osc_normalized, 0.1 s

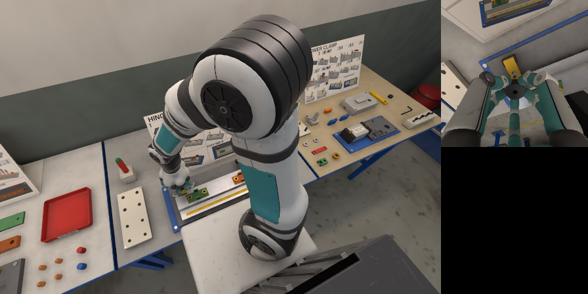R 353 182 106, -1 0 -100, -98 -21 1, 30, tips 0 -22 146, 22 -7 146, 14 20 146, -14 19 147, -21 -7 146. Base. Head -23 55. Camera 6 159 818, 52 -23 -82, -40 -92 0

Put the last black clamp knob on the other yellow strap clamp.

[0.021, -0.009, -0.016, 0.000, 0.000, 0.000, 0.81, 0.000, 0.000, 0.000, 0.000, 0.000, 0.000, 0.000, 0.000, 0.000, 0.000, 0.000, 0.000, 0.000, 0.000, 0.000, 0.000, 0.000, 0.000, 0.000, 0.000]
